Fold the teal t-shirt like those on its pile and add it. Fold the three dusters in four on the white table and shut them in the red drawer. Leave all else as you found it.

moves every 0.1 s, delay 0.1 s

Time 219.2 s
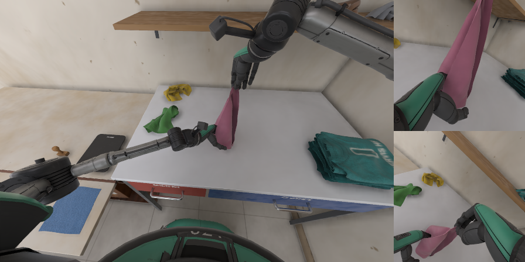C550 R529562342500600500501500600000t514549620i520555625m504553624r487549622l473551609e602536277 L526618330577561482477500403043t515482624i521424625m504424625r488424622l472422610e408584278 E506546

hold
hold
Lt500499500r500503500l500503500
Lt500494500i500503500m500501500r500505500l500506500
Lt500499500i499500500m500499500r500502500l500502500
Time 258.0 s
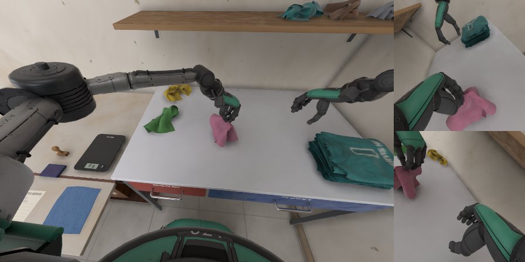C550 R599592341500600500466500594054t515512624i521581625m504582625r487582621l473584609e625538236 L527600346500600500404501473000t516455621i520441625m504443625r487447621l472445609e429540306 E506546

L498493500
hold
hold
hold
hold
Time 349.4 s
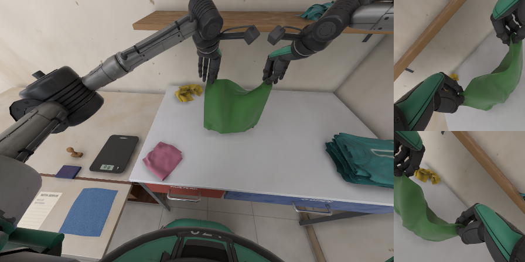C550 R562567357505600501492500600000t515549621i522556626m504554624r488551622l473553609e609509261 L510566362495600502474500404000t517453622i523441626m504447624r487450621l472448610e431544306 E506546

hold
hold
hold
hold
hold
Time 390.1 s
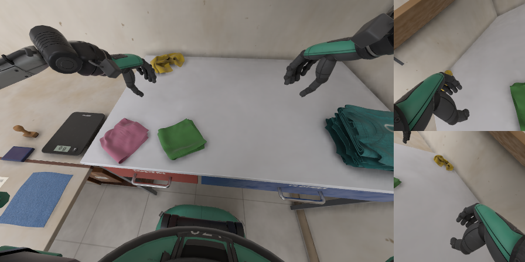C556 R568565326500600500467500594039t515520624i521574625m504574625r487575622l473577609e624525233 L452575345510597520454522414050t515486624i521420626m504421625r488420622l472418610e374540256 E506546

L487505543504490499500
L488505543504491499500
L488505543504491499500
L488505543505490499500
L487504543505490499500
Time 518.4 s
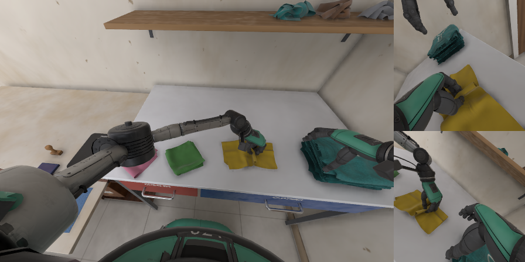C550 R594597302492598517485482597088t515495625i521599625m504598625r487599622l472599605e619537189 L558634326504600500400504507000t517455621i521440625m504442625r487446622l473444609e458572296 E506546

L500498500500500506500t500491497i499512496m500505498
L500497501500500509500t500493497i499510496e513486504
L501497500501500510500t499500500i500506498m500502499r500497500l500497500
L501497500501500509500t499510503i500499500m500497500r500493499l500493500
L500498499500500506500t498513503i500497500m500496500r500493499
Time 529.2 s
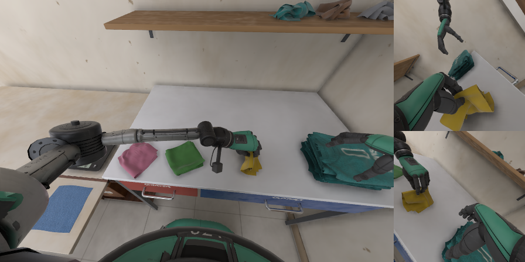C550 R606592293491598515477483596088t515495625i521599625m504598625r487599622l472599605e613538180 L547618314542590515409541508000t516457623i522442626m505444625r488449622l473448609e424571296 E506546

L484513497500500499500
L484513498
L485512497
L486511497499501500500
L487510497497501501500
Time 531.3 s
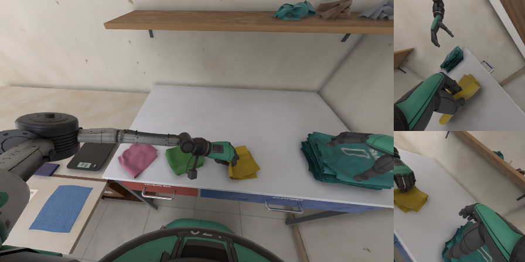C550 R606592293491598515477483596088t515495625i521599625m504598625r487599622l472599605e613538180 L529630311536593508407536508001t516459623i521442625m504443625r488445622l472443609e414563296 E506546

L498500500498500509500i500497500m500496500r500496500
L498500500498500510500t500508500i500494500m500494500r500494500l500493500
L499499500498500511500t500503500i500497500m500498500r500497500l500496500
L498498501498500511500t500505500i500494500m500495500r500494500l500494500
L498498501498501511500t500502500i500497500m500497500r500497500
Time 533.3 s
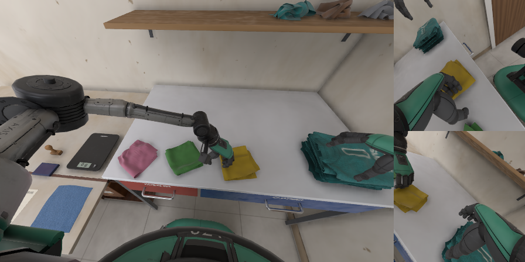C550 R606592293491598515477483596088t515495625i521599625m504598625r487599622l472599605e613538180 L517627310484599499401484507044t515483624i521424625m504423625r487423622l472421609e424547304 E506546

L492482499501500497500t500501500i500499500m500499500
L492481498501496497500
L492482497500492496500t500501500i500499500m500499500r500499500l500499500e481490494
L492481496500489495500e481488493
L491481496501488495500t500502500i500499500m500499500r500499500l500499500
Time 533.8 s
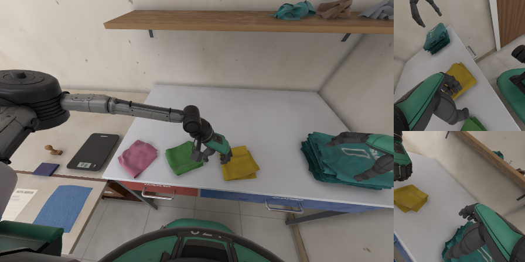C550 R606592293491598515477483596088t515495625i521599625m504598625r487599622l472599605e613538180 L514619309490600499400490499047t515484624i521422625m504422625r487422622l472420609e417543302 E506546

L491481495501488496500
L491481494501489496500i500499500m500499500r500499500l501499500
L491480494501489495500
L491481494501490495500l500499500
L494487495500493497500
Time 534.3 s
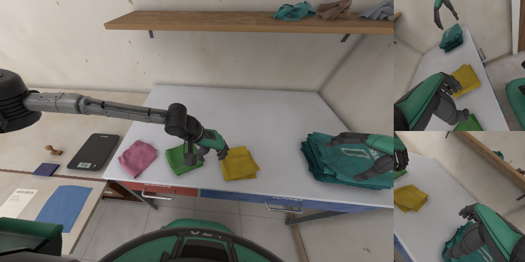C550 R606592293491598515477483596088t515495625i521599625m504598625r487599622l472599605e613538180 L509609307499600500402499479049t515485624i521421625m504421625r487421622l473418609e406540297 E506546

hold
hold
hold
hold
hold
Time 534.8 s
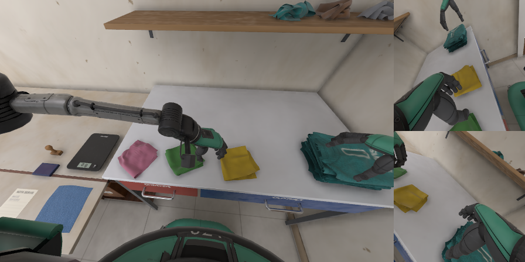C550 R606592293491598515477483596088t515495625i521599625m504598625r487599622l472599605e613538180 L509607306500600500403500475049t515485624i521421625m504421625r487421622l472418609e403539295 E506546

B496497500
B490493500
B481487500
B474482500
B468478501
B463474501
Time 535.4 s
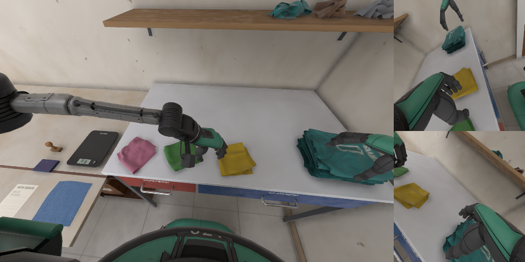C550 R606592293491598515477483596088t515495625i521599625m504598625r487599622l472599605e614538179 L509607305501600499403500475049t515485624i521421625m504421625r487421622l472418609e404539294 E506546

B459472501
B457470501
B456470501
B457470501
B459472500
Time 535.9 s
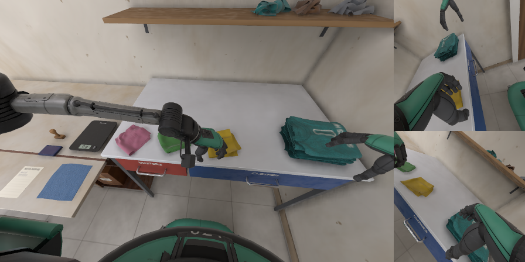C550 R606592293491598515477483596088t515495625i521599625m504598625r487599622l472599605e613538180 L509607306500600500403500475049t515485624i521421625m504421625r487421622l472418609e403539295 E506546

B463474500
B467477500
B474482501
B481487501
L499500502 B489492500
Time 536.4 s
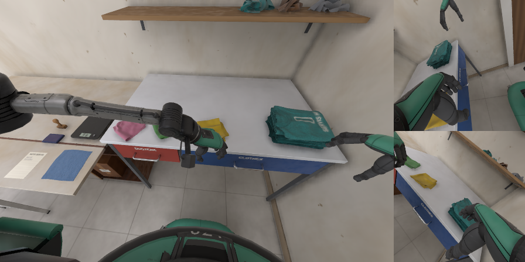C550 R605592294491598516477483596088t515495625i521599625m504598625r487599622l472599605e613538181 L508607306500600500403500475049t515485624i521421625m504421625r487421622l472418609e403539296 E506546

hold
hold
hold
hold
hold
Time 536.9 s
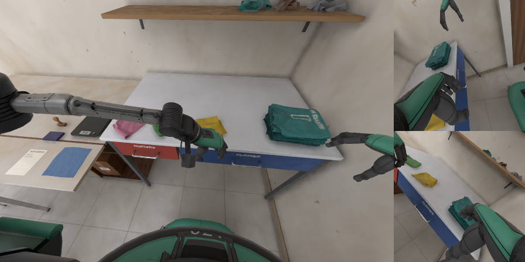C550 R606592293491598515477483596088t515495625i521599625m504598625r487599622l472599605e613538180 L509607306500600500403500475049t515485624i521421625m504421625r487421622l472418609e403539295 E506546

hold
hold
hold
L484500505501495499500
L469501508501490497500t500499500l500501500
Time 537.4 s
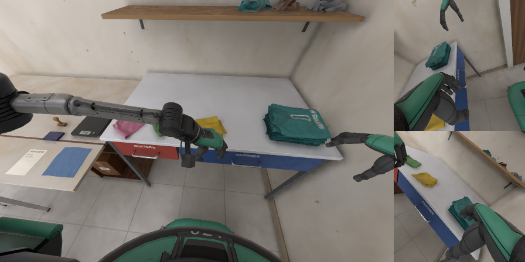C550 R606592293491598515477483596088t515495625i521599625m504598625r487599622l472599605e613538180 L509607306500600500403500475049t515485624i521421625m504421625r487421622l472418609e403539295 E506546

L460502509502488496500m500501500
L460503509502488496500m499500500r500501500
L462505509502488497500t500495500i500502500m500501500
L463506510501487497500t500500501i500500501m500500501l500501500
L464507509501487497500t500496500i500502500m500501500r500501500
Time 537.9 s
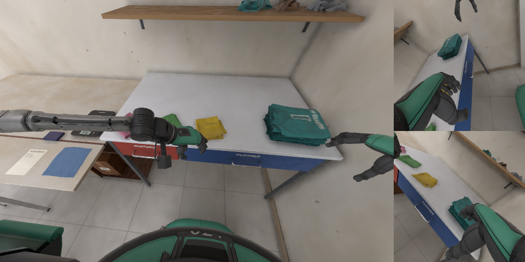C550 R606592293491598516477483596088t515495625i521599625m504598625r487599622l472599605e613538180 L492608310506600504410507458047t515484624i521422625m504421625r487421622l472419609e387541281 E506546

L463506509502488497500t500501500i499500500r500501500l500501500
L464507507502488497500i500501500m500502500
L464507507502488497500t500501500m501500500r500501500l500501500
L465508506503487497500i500501500m500501500
L465509506504485497500r500501500l500501500
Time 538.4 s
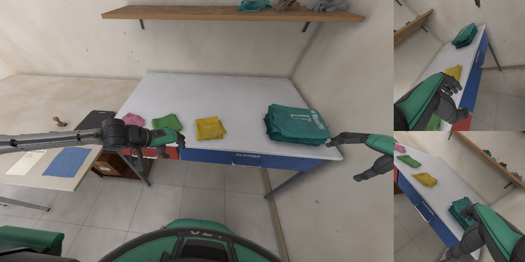C550 R606592293491598516477483596088t515495625i521599625m504598625r487599622l472599605e613538180 L473611314511599508421513440045t515483624i521423625m504423625r487422622l472420609e376542263 E506546

L465511506505485496500t500496500i500502500m500502500
L465513506505485496500t500499500r500501500l500501500
L465515506505485497500t500496500i500502500
L466516506505485497500t499500500i500501500r500502500l500501500
L467517506505485497500t500501500
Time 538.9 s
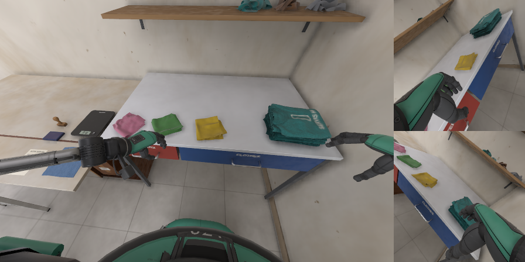C550 R606592293491598516477483596088t515495625i521599625m504598625r487599622l472599605e613538180 L456617318513597519440523423041t515481624i521425625m504425625r488423622l472421609e371541247 E506546

L469518505505485497500t500501500m500501500l500501500
L472518504505484497500
L474518504505485496500r500501500l500502500
L477518504506487497500t500499500i500501500m500501500
L479519504506489498500t501500500
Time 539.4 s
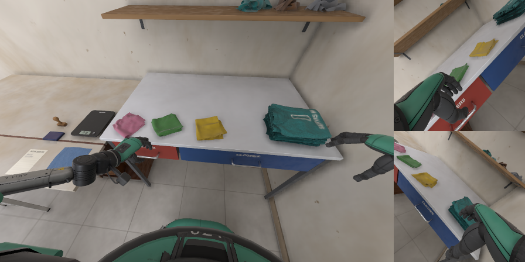C550 R606592293491598515477483596088t515495625i521599625m504598625r487599622l472599605e613538180 L441626320512595530463533413041t515481624i521425625m504426625r488425622l472423609e370540243 E506546

L481520504506490498500t500495500i500503500m500501500
L482521504506490498500t500499500i500501500r500501500
L484522503506491499500t500496500i500502500m500501500
L485522504506491499500t500499500l501501500
L486523504506491499500t500501500i501500500
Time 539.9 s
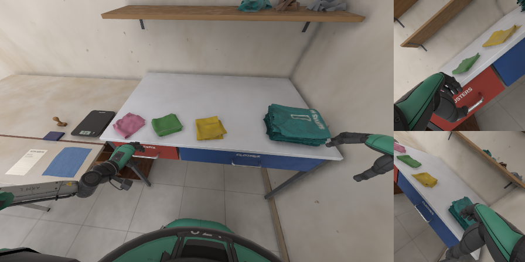C550 R606592293491598515477483596088t515495625i521599625m504598625r487599622l472599605e613538180 L431636322509590542480543412036t515478624i521428625m504427625r488426622l472424609e371544248 E506546

L488523503506491499500t500501500i500499500
L493515501504494499500
L498506500502497500500
hold
hold
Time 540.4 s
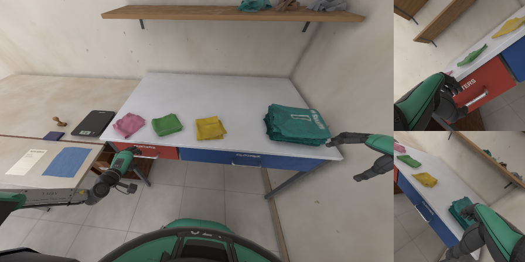C550 R606592293491598515477483596088t515495625i521599625m504598625r487599622l472599605e613538180 L426644324506586550491550414036t515478624i521427625m504427625r488427622l473425609e374550255 E506546

hold
L500505505t500498500i500501500m500501500r500502500l500501500
L500511509t500493499i500504500m500502500l500502500
L500516511t500499500i500501500m500501500r500502500
L500516510t500495499i500503499m500502499r500502500l500503500
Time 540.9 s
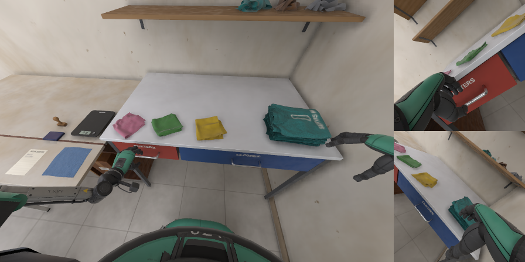C550 R606592293491598515477483596088t515495625i521599625m504598625r487599622l472599605e613538180 L426647326505586550491550414031t515475624i521430625m504428625r488428622l473426609e375551257 E506546

L501515509t500501500i500501500m500502500l500502500
L501515510t500498500i500502500m500501500
L501516510t500495499i500503500m500501500
L501518511t500502500i500499500
L502518511i500499500
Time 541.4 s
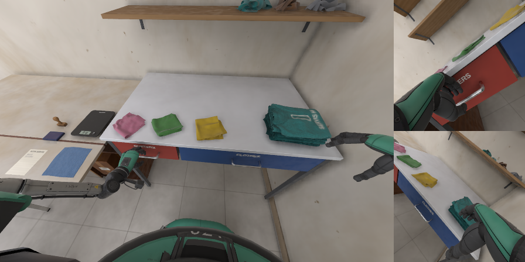C550 R606592293491598515477483596088t515495625i521599625m504598625r487599622l472599605e613538180 L426655331505587550491550414025t515472623i521432625m504430625r488430622l473428609e379557263 E506546

L502518511t500504501
L501515508
L500511506
L500505503
hold
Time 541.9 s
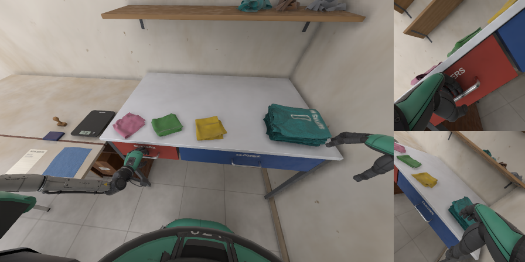C550 R606592293491598515477483596088t515495625i521599625m504598625r487599622l472599605e613538180 L427663336505587550491550414030t515476624i521431625m504431625r488430622l473428609e384563268 E506546

hold
Lt500499500m500499500r500502500l500502500
Lt500494499i500502500m500501500
Lt500498500
Lt500497499m500501500
Lt501492498i500504499m500502500
Lt500501500i501500500m500499500
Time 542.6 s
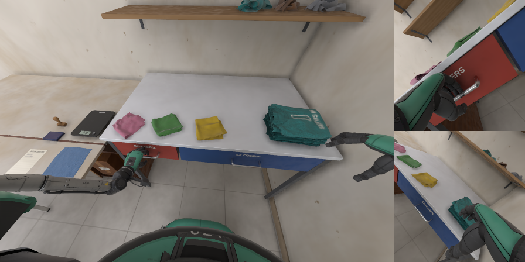C550 R606592293491598515477483596088t515495625i521599625m504598625r487599622l472599605e613538180 L427663336505587550491550414025t515472624i521433625m504431625r488432622l473430609e384563268 E506546

Lt500497500i500502500m500501500r500503500l500502500
Lt499504502i500500501m500501501
Lt500499500i499501500m500501500r500502500l500502500
Lt501491498i500505499m500503500
Lt500499500i500503500m500504500r500502500l500503500
Lt500498500i500502500m500501500
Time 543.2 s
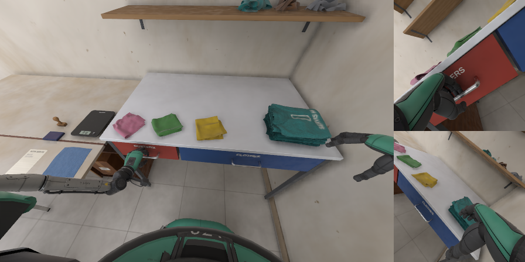C550 R606592293491598515477483596088t515495625i521599625m504598625r487599622l472599605e613538180 L427663336505587550491550414016t516466623i521437625m504434625r488435622l473432609e384563268 E506546

Lt500494498i500504499m500501499r500504500l500504500
Lt501488496i500506498m500502499
Lt501490497m500502499r500503499
Lt501489496i499508497m500503499r500504498
Lt501491496
Lt501490496i499509497m500504499l500503500
